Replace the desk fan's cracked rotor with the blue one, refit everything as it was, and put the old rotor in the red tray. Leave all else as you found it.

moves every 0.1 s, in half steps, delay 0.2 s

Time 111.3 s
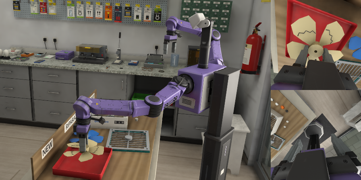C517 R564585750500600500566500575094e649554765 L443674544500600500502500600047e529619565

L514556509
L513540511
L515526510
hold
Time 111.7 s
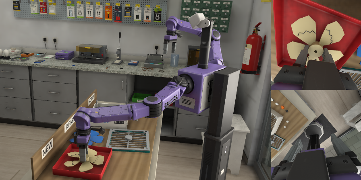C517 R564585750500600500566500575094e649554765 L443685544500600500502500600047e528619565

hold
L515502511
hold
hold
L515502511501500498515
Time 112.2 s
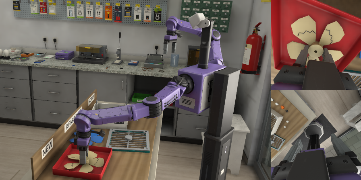C517 R564585750500600500566500575094e649554765 L443686544500600500502500600047e528619565

hold
hold
L515500510503502499500
hold
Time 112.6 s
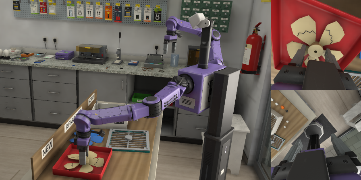C517 R564585750500600500566500575094e649554765 L443687544500600500502500600062e528619565

hold
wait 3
L515502511
hold
hold
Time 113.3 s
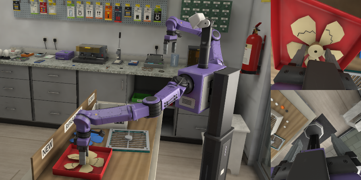C517 R564585750500600500566500575094e649554765 L443687544500600500502500600062e528619565

L515500511
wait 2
L515484510
L513466511
L512456517
L511456528501500498503
L507464554
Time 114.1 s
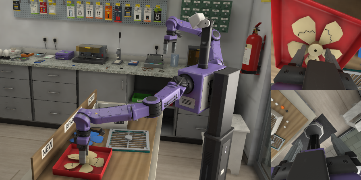C517 R564585750500600500566500575094e649554765 L443683544500600500502500600062e529619565

L502474583
L497482607
L496488620
L495492626
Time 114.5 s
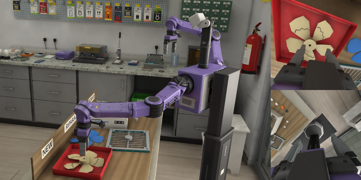C517 R564585750500600500566500575094e649554765 L442676554500600500502500600065e530619564

L494494628502500501500
L493496625
L493498625
L493500625
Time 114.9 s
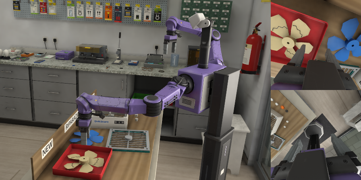C517 R564585750500600500566500575094e649554765 L440675576500600500502500600065e527617566

L494500624
L496506611
L498514592
L501524558
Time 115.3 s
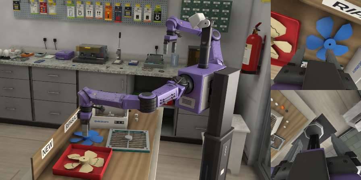C517 R564585750500600500566500575094e649554765 L437675598500600500502500600065e519613571

L504530529500500500500
L505524507
hold
hold
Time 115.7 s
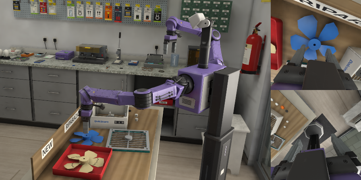C517 R564585750500600500566500575094e649554765 L436679608500600500502500600065e516612575

hold
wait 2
L507498499
hold
L509498500
